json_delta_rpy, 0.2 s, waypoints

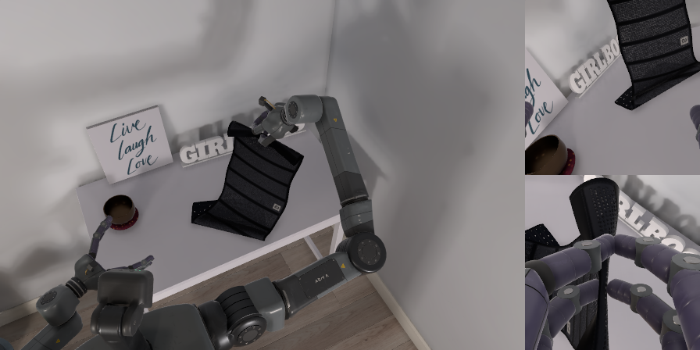R 638 -564 397, 63 20 -75, 53 -82 23, 0, tips 22 -4 176, 22 8 177, -22 3 173, -22 -17 173. L 513 -43 248, 47 -88 -7, -82 -41 -39, 151, tips 22 88 176, 22 -88 176, -22 -88 176, -22 88 176. Camera -354 -99 1468, 58 -27 -77, -44 -90 -1

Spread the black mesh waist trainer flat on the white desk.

{"right": {"position": {"x": 7.1, "y": -30.6, "z": 45.5}, "rotation": {"roll": -1.6, "pitch": -0.8, "yaw": -5.1}, "thumb": {"thumb_x": 0.0, "thumb_y": 30.7, "thumb_z": -19.4}, "index": {"index_x": 0.0, "index_y": -43.8, "index_z": -29.7}, "middle": {"middle_x": 0.0, "middle_y": -33.0, "middle_z": -22.6}, "ring": {"ring_x": 0.0, "ring_y": 33.1, "ring_z": -17.9}}, "left": {"position": {"x": -0.4, "y": 0.1, "z": 0.3}}}
